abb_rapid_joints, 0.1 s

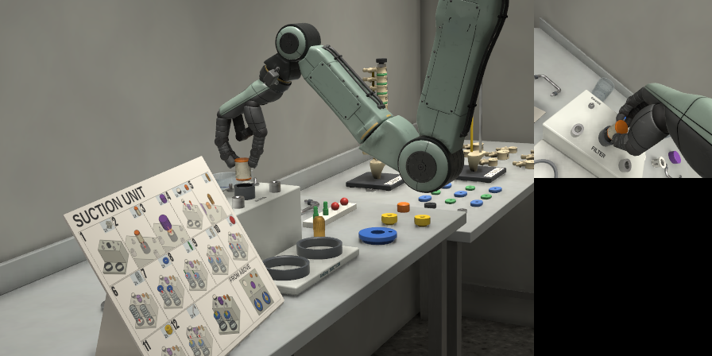R joints 10 7 128 2 -99 -2, 553 -55 221, 0 0 -100, 99 -12 0, 23, tips 20 35 148, 30 78 150, 8 76 150, -14 52 68. Torso joints 719. Base. Camera -128 1564 568, 35 -91 -22, -93 -35 -4
MoveAbsJ [9.8,7.1,128.4,2.1,-98.8,-2.1], vmax, fine, tool0;
g_MoveTo 23.4;
Set_thumb [20.0,34.5,148.4];
Set_index [30.3,77.7,149.7];
Set_middle [8.0,76.4,149.8];
Set_ring [-13.6,51.6,67.8];
Set_torso [718.7];
Set_base [0.0,0.0,0.0];

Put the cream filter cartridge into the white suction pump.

MoveAbsJ [9.4,5.4,128.8,1.3,-96.2,-2.3], vmax, fine, tool0;
g_MoveTo 8.8;
Set_thumb [19.8,41.4,147.5];
Set_index [30.2,75.2,148.9];
Set_middle [7.9,72.8,148.6];
Set_ring [-13.5,51.2,68.0];
